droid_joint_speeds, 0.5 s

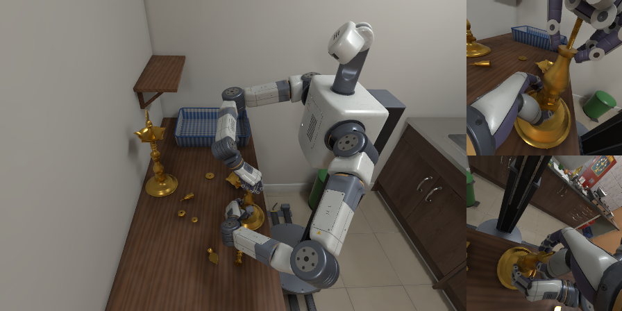R joints 77 4 -92 88 115 -81 -83, 346 101 981, -1 0 -100, -96 28 1, 23, tips 16 28 124, 24 64 125, 6 67 125, -10 40 62, -21 39 56. L joints 45 52 -85 93 -44 48 135, 350 105 851, -63 -44 -64, -50 86 -9, 39, tips 15 -21 124, 24 -78 125, 7 -72 126, -10 -43 56, -22 -42 51. Torso joints 769. Base. Camera 476 770 1721, -6 -76 -64, -100 5 4

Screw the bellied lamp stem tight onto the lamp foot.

[0.06, 0.31, -0.08, 0.44, -0.28, 0.70, 1.07, 0.92, 0.000, 0.000, 0.000, 0.000, 0.000, 0.000, 0.000, 0.000, 0.000, 0.000, 0.000, -0.005, -0.002, 0.002, -0.005, 0.00, 0.00, 0.00, 0.01, 0.00, 0.00, 0.01, 0.75, 0.000, 0.000, 0.000, 0.000, 0.000, 0.000, 0.001, 0.003, -0.001, 0.000, 0.000, 0.000, 0.000, 0.000, 0.000, -0.002, 0.000, 0.000, 0.000]
